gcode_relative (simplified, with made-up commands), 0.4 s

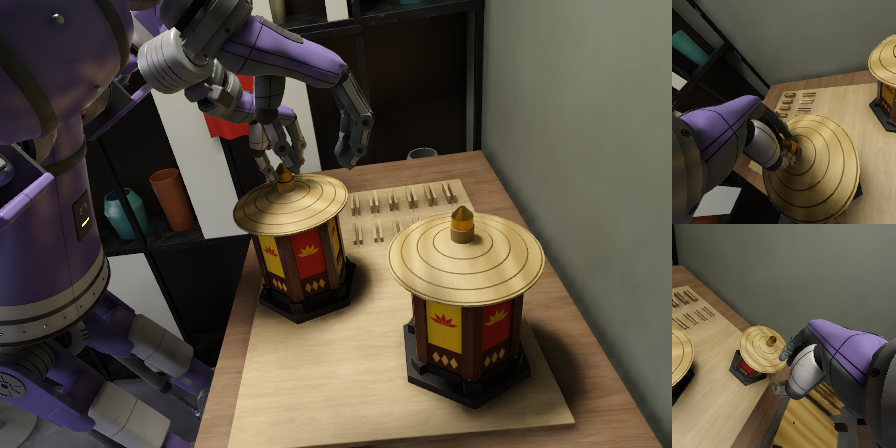R 464 -219 375, 0 0 -100, 98 18 0, 34, tips 15 22 124, 21 72 125, 4 71 125, -12 72 122. L 381 9 254, 0 0 -100, -72 -69 0, 21, tips 15 -29 125, 24 -64 126, 6 -66 125, -10 -40 66. Base. Camera 510 -646 564, -8 84 -54, 99 0 -15

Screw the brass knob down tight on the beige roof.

T1 G91 G1 X0.0 Y0.0 Z0.0 A0.0 B0.0 C0.0 S34.6
T2 G91 G1 X0.7 Y0.1 Z-0.5 A0.1 B-0.1 C-32.0 S5.0
T2 M100 (thumb) 0.0 -5.1 -1.8
T2 M100 (index) -0.9 3.5 -0.8
T2 M100 (middle) 0.0 1.4 -0.6
T2 M100 (ring) 0.2 0.0 -1.2
